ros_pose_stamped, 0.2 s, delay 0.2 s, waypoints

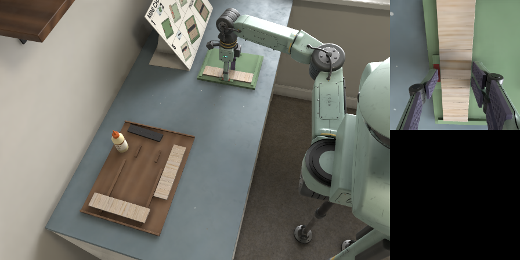R 610 -467 36, 0 3 -100, 0 -100 -3, 54. Base. Camera 383 414 1031, 23 -49 -84, -95 -30 -8
pose: {position: {x: 0.6095, y: -0.4673, z: 0.0357}, orientation: {x: -1.000, y: -0.001, z: 0.001, w: 0.016}}
gripper: {position: 0.0535}
base: {forward: 0.0000, left: 0.0000, turn_left: 0.000}

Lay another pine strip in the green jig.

pose: {position: {x: 0.6160, y: -0.4454, z: 0.0561}, orientation: {x: -1.000, y: 0.000, z: -0.003, w: 0.014}}
gripper: {position: 0.0565}
base: {forward: -0.0001, left: 0.0001, turn_left: 0.000}
